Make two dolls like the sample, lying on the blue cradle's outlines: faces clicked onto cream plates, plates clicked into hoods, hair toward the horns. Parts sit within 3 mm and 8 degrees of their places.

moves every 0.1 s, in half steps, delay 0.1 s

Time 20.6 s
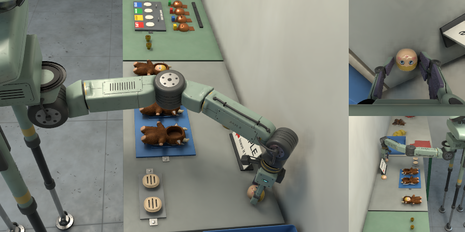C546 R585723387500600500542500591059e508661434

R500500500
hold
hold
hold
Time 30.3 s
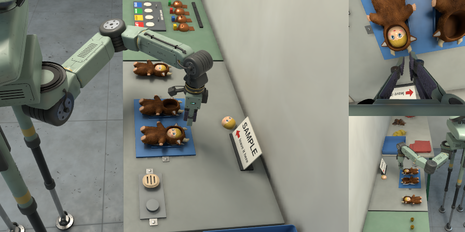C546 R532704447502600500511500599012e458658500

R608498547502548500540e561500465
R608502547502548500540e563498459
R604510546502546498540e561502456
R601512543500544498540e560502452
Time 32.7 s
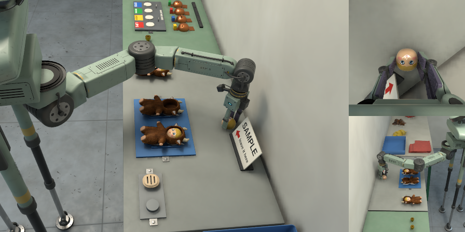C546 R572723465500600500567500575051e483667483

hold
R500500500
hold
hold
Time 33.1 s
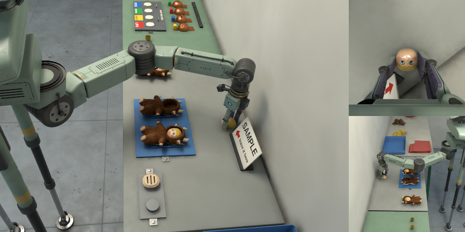C546 R572723465500600500567500575051e483667483

R500480500
R497456497
R482428481500494500500
R465412465500488500500e478454514
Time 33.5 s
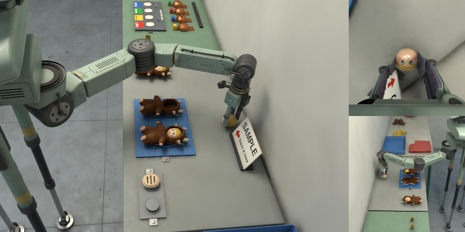C546 R571717464500600500566500575050e483666483

R448416447500482500500e476454517
R433432434500478502500e471464520
R425450423500476502500e473474519
R422464419498474502500e476482517
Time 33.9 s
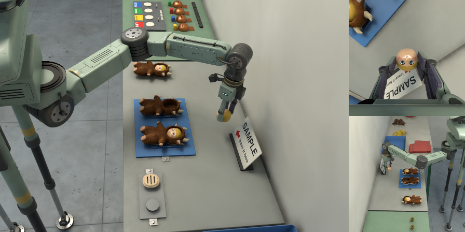C546 R559700452501600501555499583050e478657487

R419474416498472502500e478484514
R416478411498470502500e480466508
R415486413499470504500e479452503
R413492413499470504500e484454498
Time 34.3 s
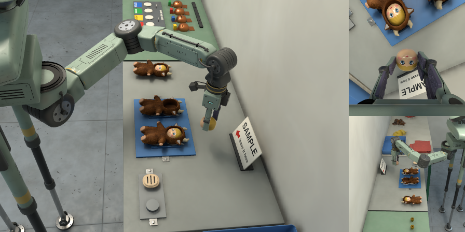C546 R542695435502600501537499593050e473652490

R414498411498470502500e491468496
R416502411498470502500e500476492
R415506413498472502500e511488488
R415510413498472502500e520496482
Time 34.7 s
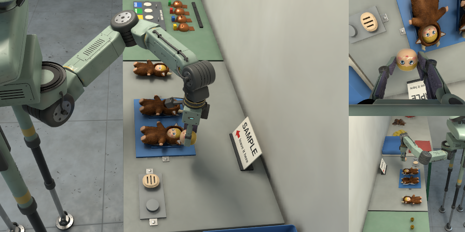C546 R524694416501600501516499599050e471643489

R415516413498470502500e524492477
R419522414498472502500e527482469
R431526427498476502500e525482471
R447530445500482502500
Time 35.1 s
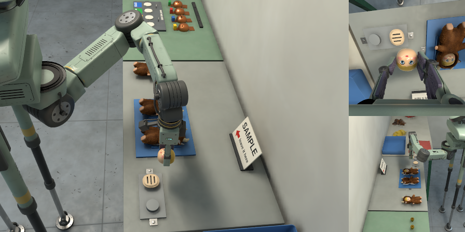C546 R507698399501600501496500600050e475641484

R467532466500488502500
R485526484
R497516495498498502500
hold
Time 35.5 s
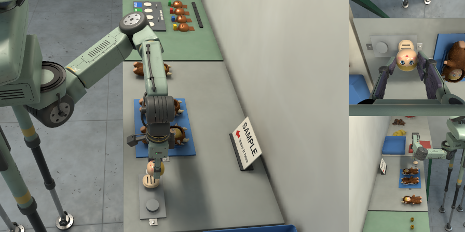C546 R501703393501600500489500599050e479639480

hold
hold
R488520497
R480542496
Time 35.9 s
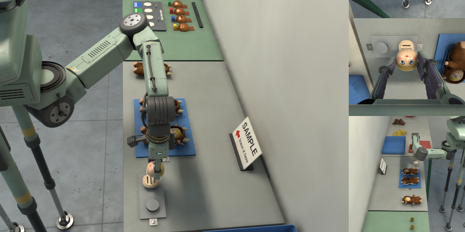C546 R501704392500600500489500599050e479640480

R485556495
R491558496500498500500e511518498
R496544499e506512499
R498528500
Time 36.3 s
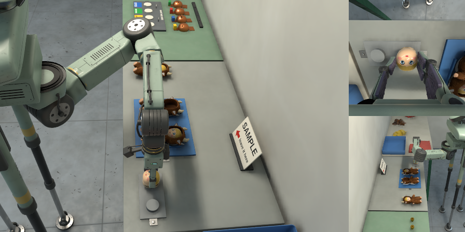C546 R498716392500600500488500599050e481644480

R500518500
R500520500
R500522500
hold
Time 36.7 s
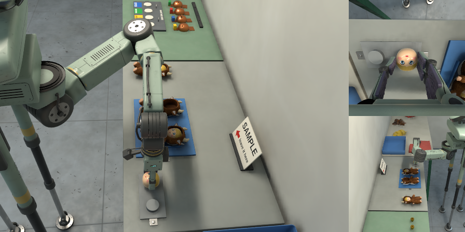C546 R498717392501600500488500599050e482645480

hold
R500498502
R501470506
R507436532
R512420564e436474547
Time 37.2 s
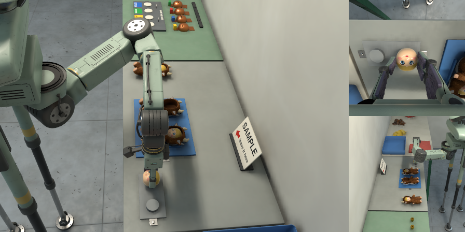C546 R498713393500600500488500599050e481644480

R518428594500500500500e414484564
R522444612e407502567
R524460620e408516563
R525470627502500498500e408520555
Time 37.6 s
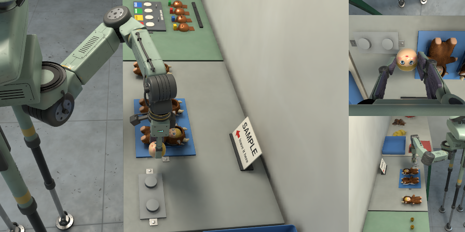C546 R502699413501600499488501599050e464642493

R526476631e409522547
R526482631502500498500e420526537
R526488629e428522529
R524494629502500498500e435520522
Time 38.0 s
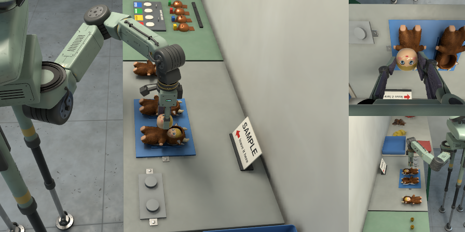C546 R507695440502600499488501599050e446648503

R525498633e443520518
R526504629e454522514
R523512614502500498500e465522510
R518518592e476520507
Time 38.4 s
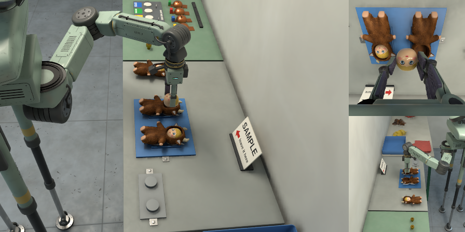C546 R513695466502600499488501599050e434652507

R511524558e487520505
R506526526e491514504
R502518509
hold
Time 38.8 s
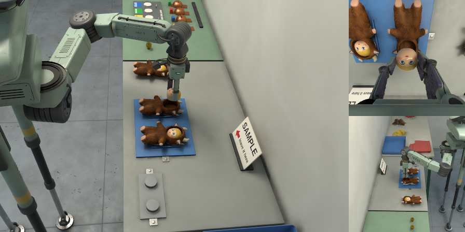C546 R515700477502600500488500599050e431656508

hold
hold
R492518500
R482538500
R484544498498500498500
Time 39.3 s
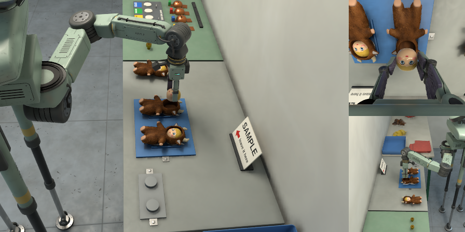C546 R514701477503600501488500599050e430657508

R494538499
R500532500
R500524500500500502510
R500512500500500500507
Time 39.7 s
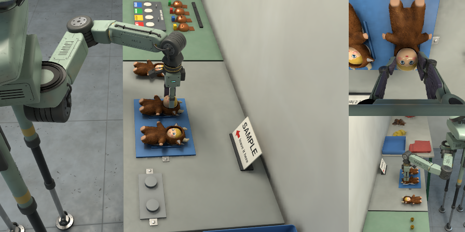C546 R512710477504600500488500599050e427663509

hold
hold
R500500500
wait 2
R500498500500500500460
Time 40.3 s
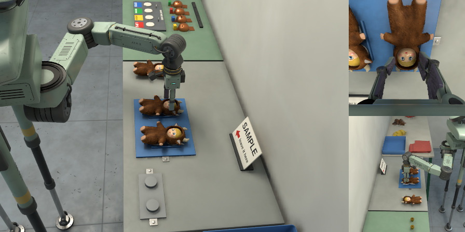C546 R512712477504600500488500599058e427664509

R498494500502500502460
R498492502502500502460
R500494500500500500462e498490500
R500496500
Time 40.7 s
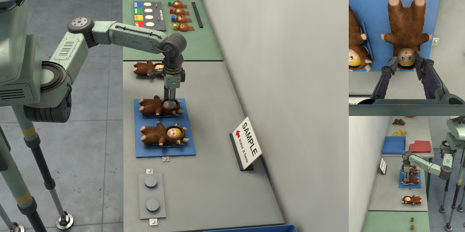C546 R512710477503600501488500599038e427663509

R500498500
hold
R500504500
R500508500
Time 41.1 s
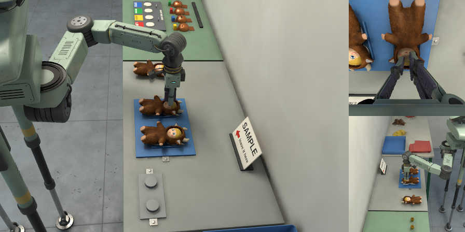C546 R512710477503600500488500599013e427662509

R500514500
R502516500
R500520500
R500524502
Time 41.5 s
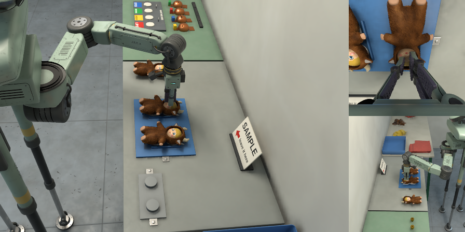C546 R512711477504600500488500599012e427663509

R500530502
hold
hold
R498510502
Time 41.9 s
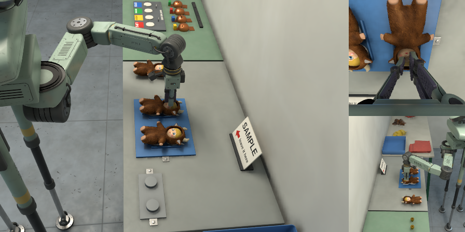C546 R512712477504600500488500599012e427664509

R498486502500500502540
R494446499502500502540e503466497
R490408498502500502540e499438494
R481396494500500502540e487410487
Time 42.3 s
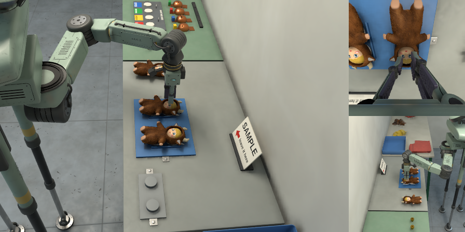C546 R511704477503600501488500599024e427661509

R473408492499500504540e479418485
R471432491499500504540e482450490
R475456492499500504540e487476495
R486480497500500502536
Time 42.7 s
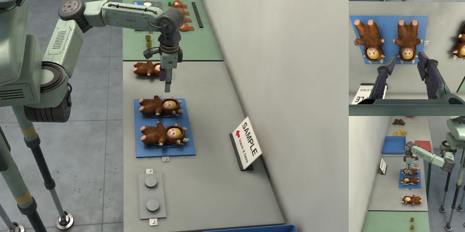C546 R506687475501600500488500599059e423646507

hold
hold
R500502500
hold
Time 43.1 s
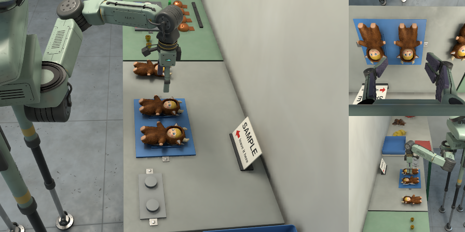C546 R505685475500600500488500599090e422645506

hold
hold
hold
hold
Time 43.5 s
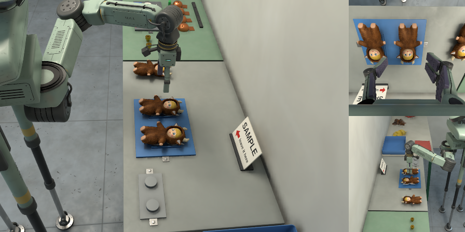C546 R505685475500600500488500599090e422645506

hold
hold
hold
hold
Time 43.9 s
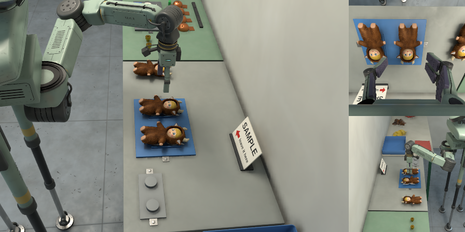C546 R505685475500600500488500599090e422645506

done
